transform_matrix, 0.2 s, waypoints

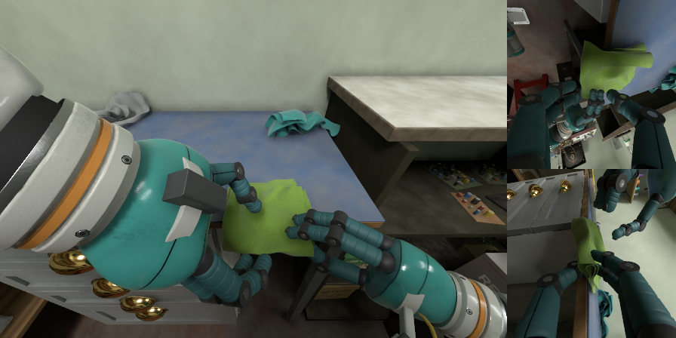R 326 -65 829, 52 85 -4, 7 0 100, 1, tips 0 -12 147, 12 6 148, -12 7 148. L 302 2 871, 32 -49 -81, 93 -1 37, 44, tips 0 31 146, 12 -30 147, -12 -30 146. Base. Head 0 40. Camera 193 0 1054, 77 0 -64, 0 -100 0
right matrix: -0.849 0.074 0.524 0.326 0.525 0.000 0.851 -0.065 0.063 0.997 -0.039 0.829; gripper: 0.001; thumb: 0.000 -0.012 0.147; index: 0.012 0.006 0.148; middle: -0.012 0.007 0.148
left matrix: 0.189 0.929 0.319 0.302 0.869 -0.007 -0.494 0.002 -0.457 0.370 -0.809 0.871; gripper: 0.044; thumb: 0.000 0.031 0.146; index: 0.012 -0.030 0.147; middle: -0.012 -0.030 0.146
base: 0.000 0.000 0.000
head: 0.000 0.699

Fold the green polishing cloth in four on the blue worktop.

right matrix: -0.848 0.075 0.524 0.327 0.526 0.000 0.851 -0.066 0.064 0.997 -0.039 0.828; thumb: 0.000 0.006 0.139; index: 0.012 -0.009 0.141; middle: -0.012 -0.006 0.142
left matrix: 0.374 0.834 0.406 0.301 0.768 -0.033 -0.640 0.019 -0.520 0.551 -0.653 0.870; thumb: 0.000 0.032 0.146; index: 0.012 -0.031 0.146
base: 0.000 0.000 0.001
